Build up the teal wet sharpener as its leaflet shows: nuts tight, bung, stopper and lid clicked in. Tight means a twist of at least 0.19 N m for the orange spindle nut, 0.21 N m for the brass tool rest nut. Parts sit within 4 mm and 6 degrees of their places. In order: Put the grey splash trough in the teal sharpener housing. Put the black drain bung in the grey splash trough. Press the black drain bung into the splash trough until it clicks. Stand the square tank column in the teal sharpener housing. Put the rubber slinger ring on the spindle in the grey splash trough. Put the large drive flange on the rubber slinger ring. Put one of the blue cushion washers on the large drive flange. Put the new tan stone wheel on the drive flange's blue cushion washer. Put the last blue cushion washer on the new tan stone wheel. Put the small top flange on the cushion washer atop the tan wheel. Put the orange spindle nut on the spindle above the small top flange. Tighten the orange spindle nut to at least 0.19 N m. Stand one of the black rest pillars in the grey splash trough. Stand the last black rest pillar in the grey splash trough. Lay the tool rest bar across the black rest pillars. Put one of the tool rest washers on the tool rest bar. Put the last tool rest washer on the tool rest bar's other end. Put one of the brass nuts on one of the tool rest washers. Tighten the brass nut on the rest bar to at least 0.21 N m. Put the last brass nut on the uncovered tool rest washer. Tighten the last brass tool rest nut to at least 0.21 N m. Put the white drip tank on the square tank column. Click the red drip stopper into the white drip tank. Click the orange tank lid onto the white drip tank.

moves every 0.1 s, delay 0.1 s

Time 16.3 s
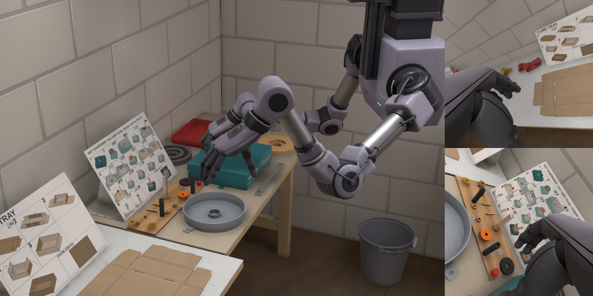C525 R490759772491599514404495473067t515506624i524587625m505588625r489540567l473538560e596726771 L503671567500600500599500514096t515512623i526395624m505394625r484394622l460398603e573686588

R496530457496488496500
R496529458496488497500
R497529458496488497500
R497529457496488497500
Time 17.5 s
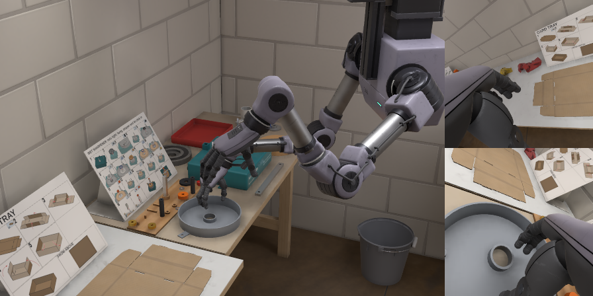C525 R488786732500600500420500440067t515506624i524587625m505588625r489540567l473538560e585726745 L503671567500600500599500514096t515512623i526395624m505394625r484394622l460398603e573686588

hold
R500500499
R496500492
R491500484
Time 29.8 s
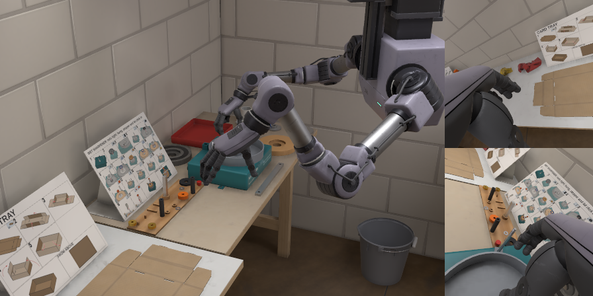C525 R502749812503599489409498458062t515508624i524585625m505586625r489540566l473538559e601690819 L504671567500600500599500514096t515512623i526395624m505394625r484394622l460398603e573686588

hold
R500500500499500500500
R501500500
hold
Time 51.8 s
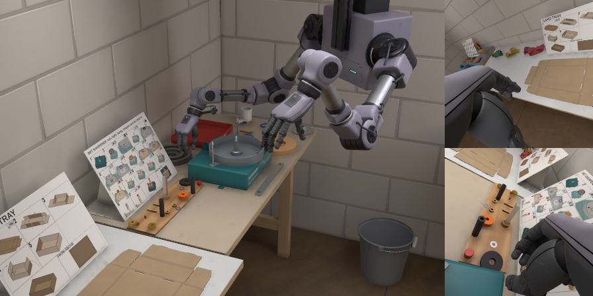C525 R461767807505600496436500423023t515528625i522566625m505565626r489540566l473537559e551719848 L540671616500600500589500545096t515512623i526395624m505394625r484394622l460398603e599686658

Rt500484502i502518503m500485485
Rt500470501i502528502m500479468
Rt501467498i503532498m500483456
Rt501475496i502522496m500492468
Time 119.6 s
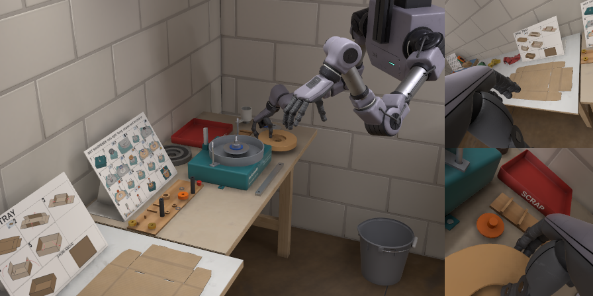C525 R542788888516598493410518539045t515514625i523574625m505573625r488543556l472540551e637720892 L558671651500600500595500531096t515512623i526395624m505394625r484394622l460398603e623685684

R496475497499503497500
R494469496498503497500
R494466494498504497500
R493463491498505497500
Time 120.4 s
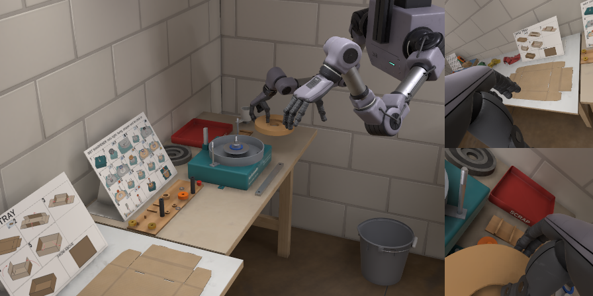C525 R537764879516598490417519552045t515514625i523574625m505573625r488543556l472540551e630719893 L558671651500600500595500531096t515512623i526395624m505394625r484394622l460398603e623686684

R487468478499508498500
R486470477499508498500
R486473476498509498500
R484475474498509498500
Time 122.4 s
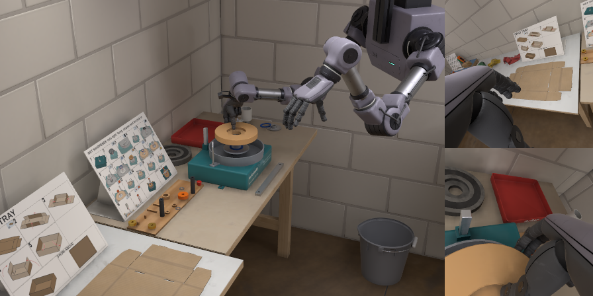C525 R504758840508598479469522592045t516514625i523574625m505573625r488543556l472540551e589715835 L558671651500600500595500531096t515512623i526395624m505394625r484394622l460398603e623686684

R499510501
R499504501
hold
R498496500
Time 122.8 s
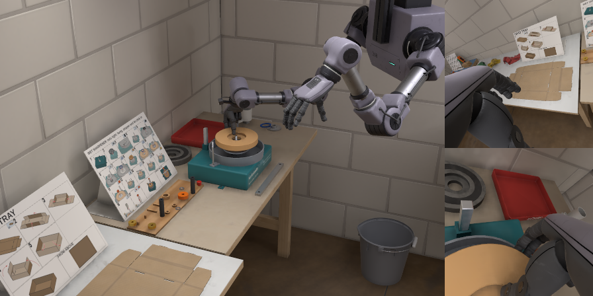C525 R504762840507598480468521592045t516514625i523574625m505573625r488543556l472540551e590715835 L558671651500600500595500531096t515512623i526395624m505394625r484394622l460398603e623686684

hold
hold
R499496501496500500500
hold
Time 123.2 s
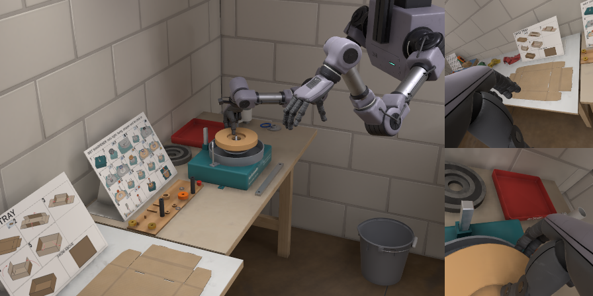C525 R504762840507598479468522592045t516514625i523574625m505573625r488543556l472540551e590716835 L558671651500600500595500531096t515512623i526395624m505394625r484394622l460398603e623686684

R498498501496500500500
R498499500495500500500
R498501500
R498502501496500499500
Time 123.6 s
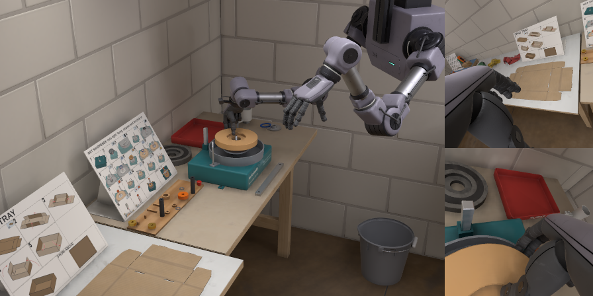C525 R504763840506597477468524592045t516514625i523574625m505573625r488543556l472540551e591716836 L558671651500600500595500531096t515512623i526395624m505394625r484394622l460398603e623686684

R499502500t502540488i498479495m500481494
R499501500
R499503500
R499504501
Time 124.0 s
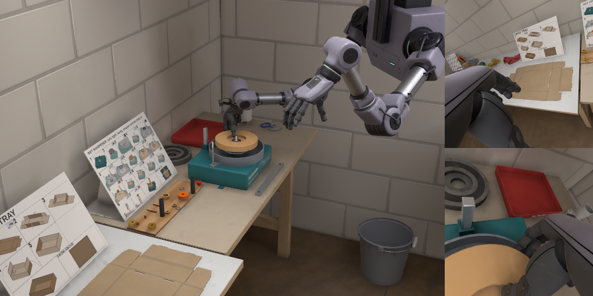C525 R504765840506597476468525591045t514514625i523574625m505574625r488543556l472540551e591716836 L558671651500600500595500531096t515512623i526395624m505394625r484394622l460398603e623686684

R499503501
R499502501
hold
R499498500
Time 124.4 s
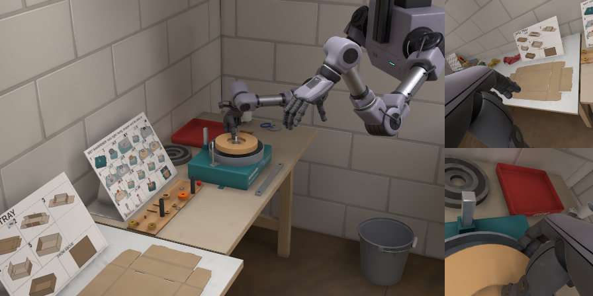C525 R504768840506597476468525591045t515514625i523574625m505574625r488543556l472540551e591716837 L558671651500600500595500531096t515512623i526395624m505394625r484394622l460398603e623686684

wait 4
R498496501
hold
hold
hold
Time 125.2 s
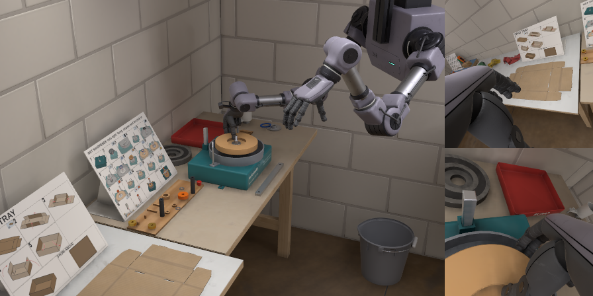C525 R504768840506597476468525591045t514514625i523574625m505574625r488543556l472540551e591716836 L558671651500600500595500531096t515512623i526395624m505394625r484394622l460398603e623686684

R498499500500500501500t502521496i499489498m500490497
Rt500501500i500499500m500499500
Rt500499500i500501500m500501500
Ri500501500
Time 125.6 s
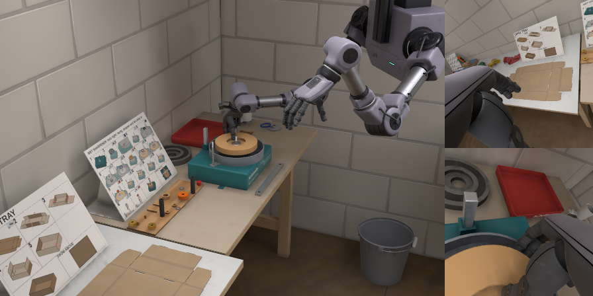C525 R503768840505597477468523592047t514512625i523574626m505574625r488543556l472540551e591716836 L558671651500600500595500531096t515512623i526395624m505394625r484394622l460398603e623685684

Rt500501500i500501500m500501500
Rt501500500i500501500m500501500
Rt500497499i500505500m500505500
Rt501496499i501508500m500508500r500498505l500499504
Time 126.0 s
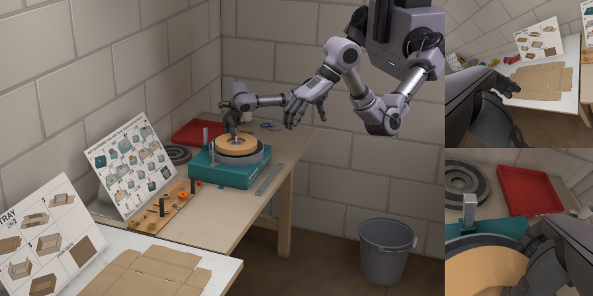C525 R503767840505597476468525592051t514511625i523576626m505576625r488543556l472540551e591716836 L558671651500600500595500531096t515512623i526395624m505394625r484394622l460398603e623686684

Rm500508500r500497506
Rt501500500m500504500r500497507l500499505
Ri500501500r500499506l500499504
Rt500503501l500499504
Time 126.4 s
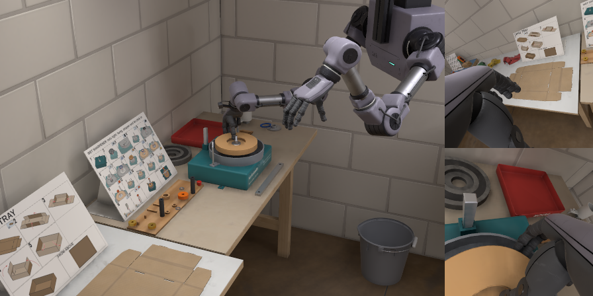C525 R503767840505597476468525591061t515508624i524584626m505584625r489539562l473539555e591716836 L558671651500600500595500531096t515512623i526395624m505394625r484394622l460398603e623686684

R501496500l500499503
R501488500
R500480501
R500474503501500500500
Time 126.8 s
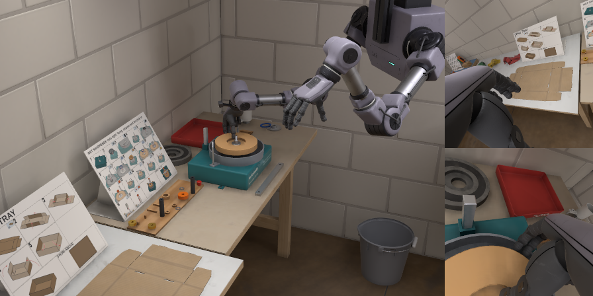C525 R504764840505597476468525591059t515510625i524584626m505584625r489540565l473538559e591716837 L558671651500600500595500531096t515512623i526395624m505394625r484394622l460398603e623686684

R502467509502501500500r500500501
R506461518503501499500
R511466529504502499500
R519480538504502499500
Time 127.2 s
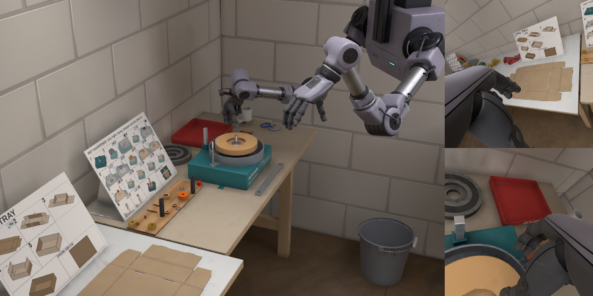C525 R506748848505598480470521593059t515510625i524584626m505584625r489540566l473538559e590716841 L558671651500600500595500531096t515512623i526395624m505394625r484394622l460398603e623685683

R524502541503502498500
R525521539501502498500
R523532538501503498500
R520538536501503499500
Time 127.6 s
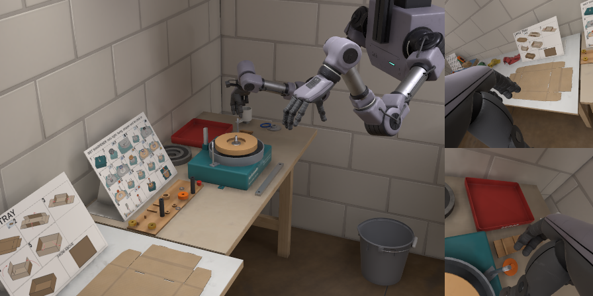C525 R514752862506598482473519594059t515510625i524584626m505584625r489540566l473538559e599722855 L558671651500600500595500531096t515512623i526395624m505394625r484394622l460398603e623685683

R515539534
R512537531500502500500
R509531526501502500500
R506521518501502500500
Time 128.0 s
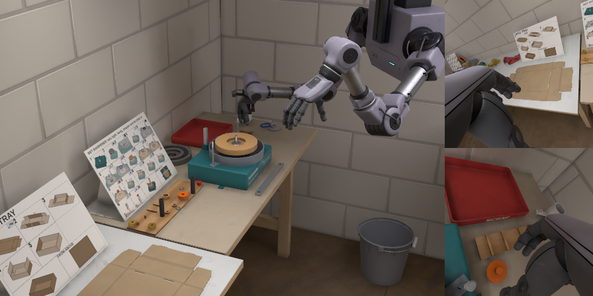C525 R521769877507598482476519595059t515510625i524584626m505584625r489540566l473538559e606723866 L558671651500600500595500531096t515512623i526395624m505394625r484394622l460398603e623685684

R503513510
R501505504
hold
hold
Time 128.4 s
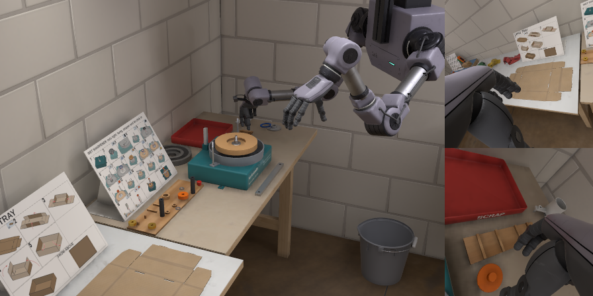C525 R522773881506598483477518596059t515510625i524584626m505584625r489540566l473538559e607723867 L558671651500600500595500531096t515512623i526395624m505394625r484394622l460398603e623686684

hold
hold
R501500500
R502500499
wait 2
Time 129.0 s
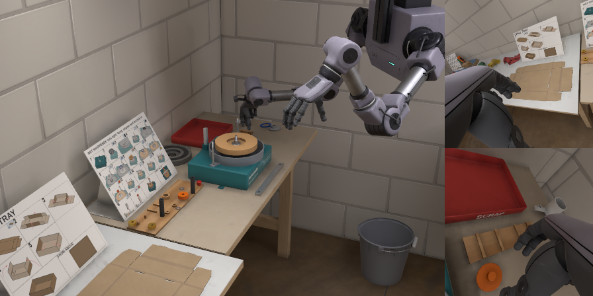C525 R522773880506598483477518596059t515510625i524584626m505584625r489540566l473538559e608724867 L558671651500600500595500531096t515512623i526395624m505394625r484394622l460398603e623686684

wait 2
Rt500498500i500503500m500495498
Rt500491500i501510501m500481489
Rt500483500i502515501m500464469
Rt500481498i501515499m500468460
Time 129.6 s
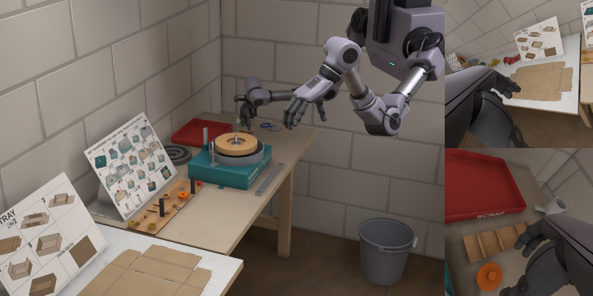C525 R522773880506598483477518596060t515505625i524591627m505571619r489540566l473538559e608724867 L558671651500600500595500531096t515512623i526395624m505394625r484394622l460398603e623686684

Rt500486498i501511498m500480462
hold
hold
Rm500500497
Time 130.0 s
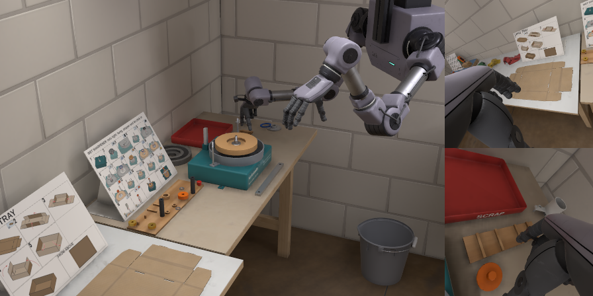C525 R522773880506598483477518596070t515489623i526604625m505543576r489540566l473538559e608724867 L558671651500600500595500531096t515512623i526395624m505394625r484394622l460398603e623686684

R500501502t500502501i500498501
R504503510t500506501i499494501
R508506519501501499500t500509501i499491501
R513509530502502499500t500511501i499490500
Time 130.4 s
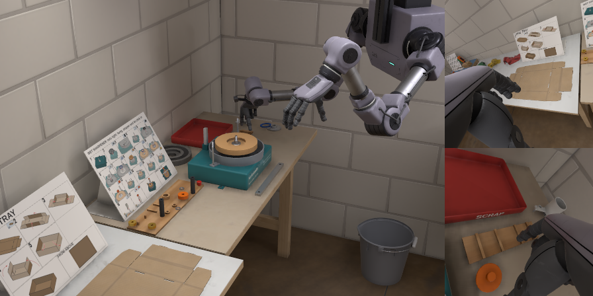C525 R523774883506598483478518596066t515491624i525600626m505544575r489540566l473538559e609723870 L558671651500600500595500531096t515512623i526395624m505394625r484394622l460398603e623686684

R516510536502503499500t500511500i499490498
R519511542502503499500i499490493
R519512544502503499500i499490490
R519512543503503499500t500501496i500490486
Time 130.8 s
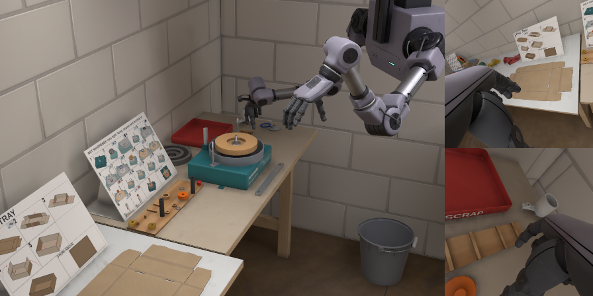C525 R530779899507599486482515597045t515504625i524585622m505544575r489540566l473538559e614721882 L558671651500600500595500531096t515512623i526395624m505394625r484394622l460398603e623685684

R520512543503503499500t500504493i499491490
R520511543502503499500t500508489i499491494
R521510544502502499500t500510486i499490498
R521510542503502499500t500510490i499489500
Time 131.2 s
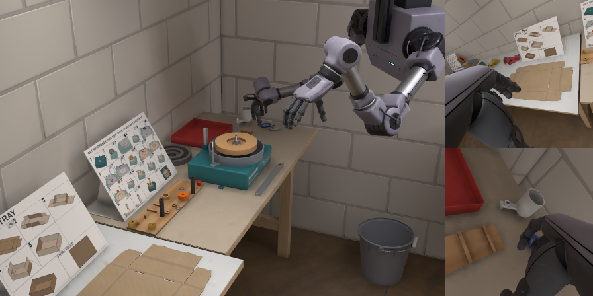C525 R539784920509599489486512598030t515512614i523572610m505544575r489540566l473538559e620716894 L558671651500600500595500531096t515512623i526395624m505394625r484394622l460398603e623685683

R521510542503503499500t500510495i499495500
R519509538502503499500t500511498i500496500
R517507534502502499500t500506500
R513505524502502500500t500503500
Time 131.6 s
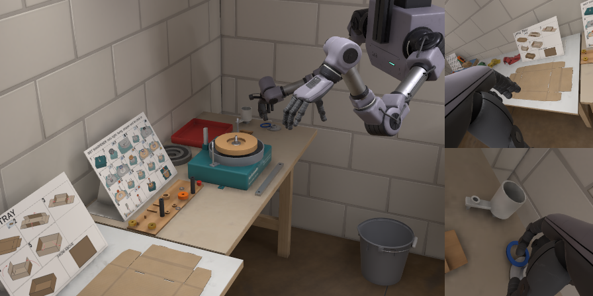C525 R547788935510599492490509599016t515523608i523565610m505544575r489540566l473538559e623712900 L558671651500600500595500531096t515512623i526395624m505394625r484394622l460398603e623685684

R509503517t500501500
R505502509t500502500
Rt500504500
Rt500502499i500497499m500500499r500500499
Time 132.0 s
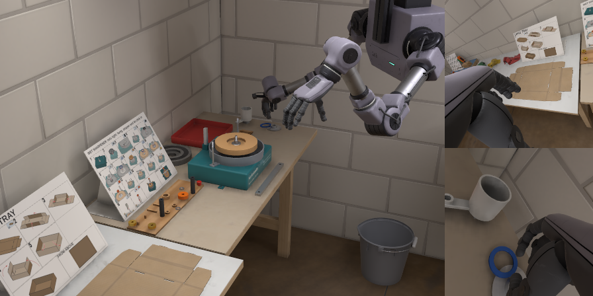C525 R550789941510599493491508599013t515526609i522564609m505544575r489540566l473538559e624710902 L558671651500600500595500531096t515512623i526395624m505394625r484394622l460398603e623686684

Rt500501500i500500501m500500499r500501500
R500501499t500501500i500499500
R500507498i500501500m500500501
R501515498i500501500m500500501
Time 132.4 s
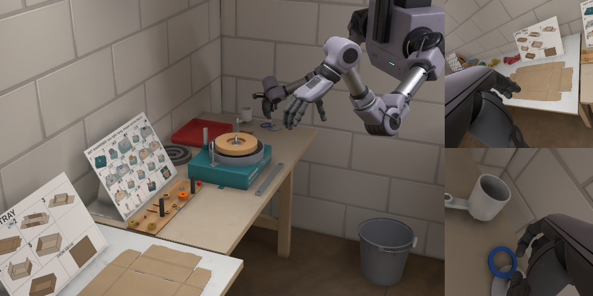C525 R550790941510599493491508599010t515528609i522563609m505544574r489541566l473538559e623711901 L558671651500600500595500531096t515512623i526395624m505394625r484394622l460398603e623686684

R502519497r500499500
R502519498501500500500
R502518499
R501515499
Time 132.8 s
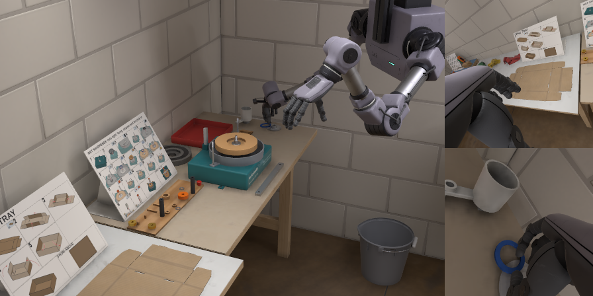C525 R551797940510599494491507599010t516529609i522564610m505544575r489540566l473538559e620715896 L558671651500600500595500531096t515512623i526395624m505394625r484394622l460398603e623686684

R501511499
R500507499
hold
hold
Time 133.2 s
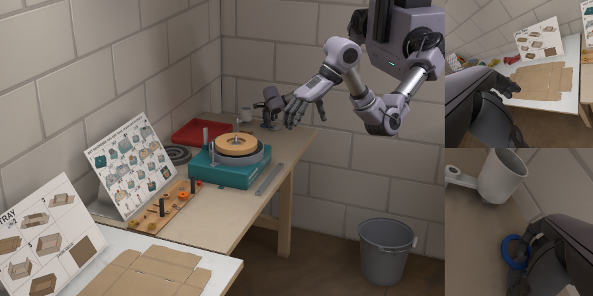C525 R551801940510599494491507599010t516529609i522564610m505544575r489540566l473538559e619716893 L558671651500600500595500531096t515512623i526395624m505394625r484394622l460398603e623686684

R501501500
hold
Rt500502500i500498500
Rt500505500i500495500
hold
Ri500496501
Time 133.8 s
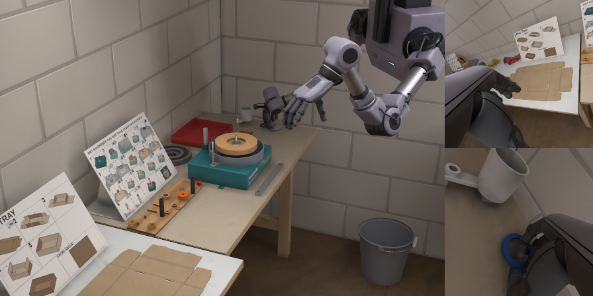C525 R551802940510599494491507599005t516532609i522560609m505544575r489540566l473538559e619716893 L558671651500600500595500531096t515512623i526395624m505394625r484394622l460398603e623686684

Rt500502500i500496501
Rt500502500i500495500
Rt500503500i500495500
Rt500504500i500495500
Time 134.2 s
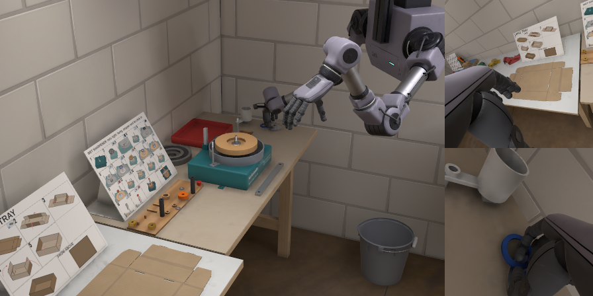C525 R551802940510599494491507599000t516534609i522555609m505544575r489540566l473538559e619716893 L558671651500600500595500531096t515512623i526395624m505394625r484394622l460398603e623686684

Rt500504500i500495500
Rt500500499i500499499
Rt501503497i500497497m500500498r500501498l500500499
Rt501504497m500500497r500500497l500500497
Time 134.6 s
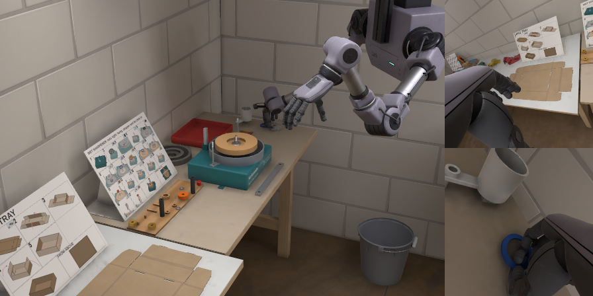C525 R551801940510599494491507599000t515535609i521553610m505544575r489540566l473538559e619716893 L558671651500600500595500531096t515512623i526395624m505394625r484394622l460398603e623686684

Rt501505498i500496498r500500497
Rm500500497r500500497
Rm500500497r500500497l500500498
R500500500m500500497r500500497l500500498
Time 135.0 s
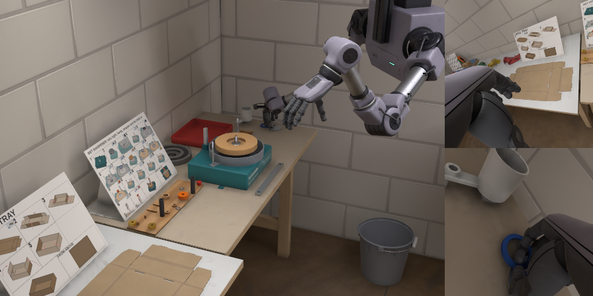C525 R551802940510599494491507599000t515536608i521553609m505544570r489540562l473538556e619716893 L558671651500600500595500531096t515512623i526395624m505394625r484394622l460398603e623686684

Rm500500497r500500497l500500498
R499496500
R499492500m500500497r500501498l500501498
R499489501500499500500
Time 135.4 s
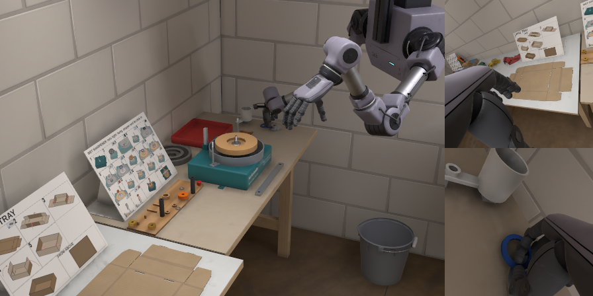C525 R551800940510599494491507599000t515536608i521553610m505544567r489540559l473538554e620716894 L558671651500600500595500531096t515512623i526395624m505394625r484394622l460398603e623686684

R498488501500498500500
R494484499500495501500m500501498r500501499l500501499
R489481495500491502500
R483483487500486503500
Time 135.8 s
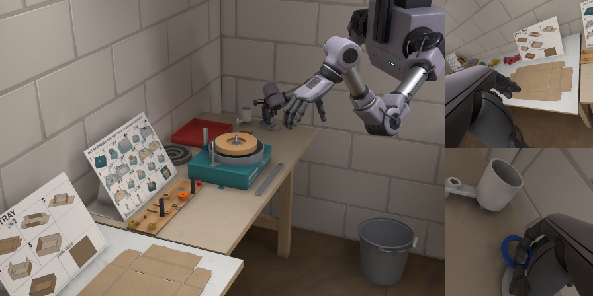C525 R549795940509599495486507599000t515536608i521553610m505544565r488541558l473539552e623713899 L558671651500600500595500531096t515512623i526395624m505394625r484394622l460398603e623685684

R477488479500483503500
R473495473500482503500
R472500470500482504500
R472502468501482504500
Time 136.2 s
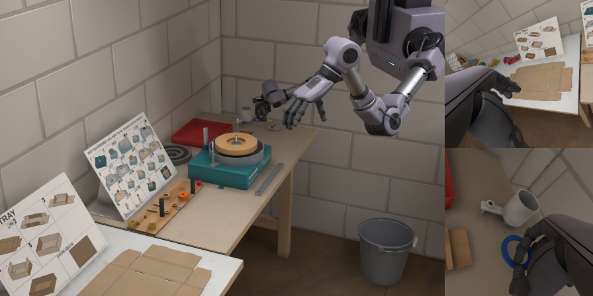C525 R539790930506600497462505592000t515536608i521553610m505545564r488542557l472539552e623715896 L558671651500600500595500531096t515512623i526395624m505394625r484394622l460398603e623686684

R473504468501482504500
R476507471501483503500
R480509476501485503500
R486510483501488502500
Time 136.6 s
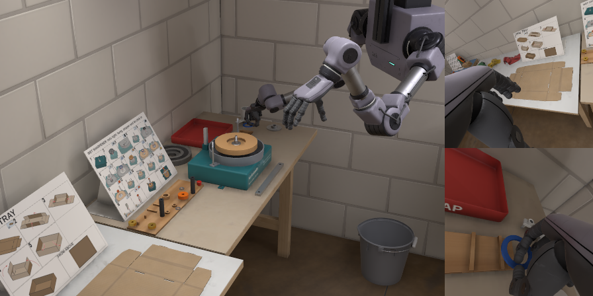C525 R528793918502600499440502580000t515536608i521553610m505545564r488542557l472539552e620720888 L558671651500600500595500531096t515512623i526395624m505394625r484394622l460398603e623686684

R491509489500492502500
R496505495500496501500
hold
hold
